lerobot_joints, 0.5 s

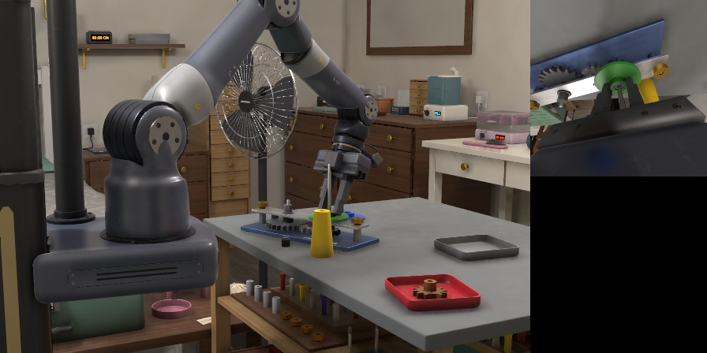R joints -25 56 68 -2 80 -4, 475 182 71, -36 -21 -91, 50 -86 0, 29. Torso joints 465. Base. Camera -139 -1289 389, 30 94 -16, 95 -30 -1
{"j1.pos": -24.8, "j2.pos": 56.0, "j3.pos": 68.4, "j4.pos": -2.4, "j5.pos": 80.3, "j6.pos": -4.5, "grip.pos": 26, "t1.pos": 465.1, "forward.pos": 0.0, "left.pos": 0.0, "turn_left.pos": 0.0}

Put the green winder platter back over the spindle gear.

{"j1.pos": -24.8, "j2.pos": 56.2, "j3.pos": 68.2, "j4.pos": -2.5, "j5.pos": 80.4, "j6.pos": -4.5, "grip.pos": 43, "t1.pos": 465.0, "forward.pos": 0.0, "left.pos": 0.0, "turn_left.pos": 0.0}
